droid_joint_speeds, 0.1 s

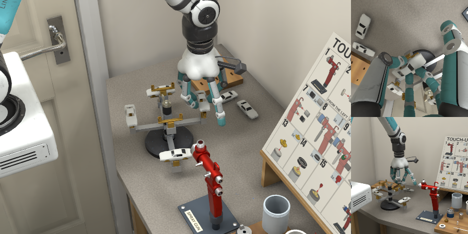R joints 1 25 115 0 40 -166, 536 -9 131, 0 0 -100, -97 25 0, 25, tips 0 -21 146, 90 -29 145, 12 16 146, -12 16 146, -89 -29 145. Torso joints 759. Base. Camera 68 -989 1030, 28 70 -66, 91 -41 -4

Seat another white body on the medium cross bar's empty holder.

[0.00, 0.06, -0.01, 0.00, -0.05, 0.00, 0.93, 0.000, 0.000, 0.000, 0.000, 0.000, 0.000, 0.000, 0.000, 0.000, 0.000, 0.000, 0.000, 0.000, 0.000, 0.000, 0.000, 0.000, 0.000, 0.00]
